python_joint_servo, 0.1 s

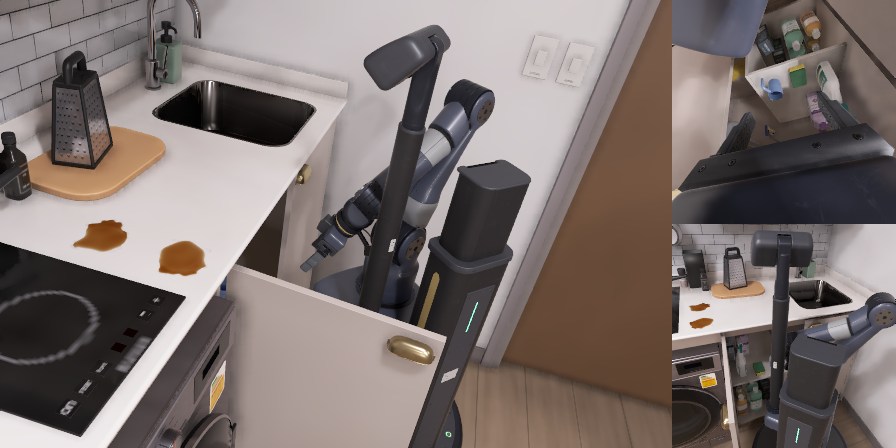R joints -101 -19 138 -36 48 77, 118 214 301, 37 37 -85, -71 71 0, 91. Torso joints 292. Camera -806 841 1123, 68 -50 -54, -51 -85 15
arm.servo_j([-1.759, -0.329, 2.408, -0.624, 0.834, 1.344])
arm.gripper.move(0.091)
torso.move(0.292)

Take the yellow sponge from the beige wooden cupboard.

arm.servo_j([-1.759, -0.341, 2.395, -0.610, 0.855, 1.324])
torso.move(0.265)
